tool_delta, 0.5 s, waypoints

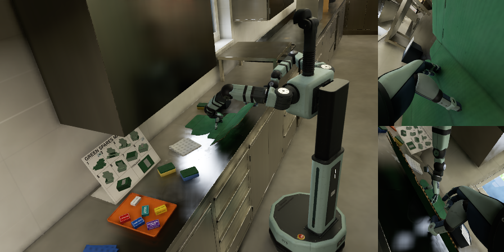R 289 928 1868, -39 92 3, -92 -39 8, 29, tips 13 11 91, 13 68 91, 5 37 62, -8 34 55. L 68 1062 1895, 1 100 2, -45 2 -89, 81, tips 13 13 102, 17 -90 104, 4 -91 105, -11 -92 101. Base. Camera 1975, -7 48 87, 99 14 0

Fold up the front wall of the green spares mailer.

R465592474501500500499t500501500i500499500m500500499r500500500 L502502510497501500500t500497501i500500500m498498501r500500500 B500500500
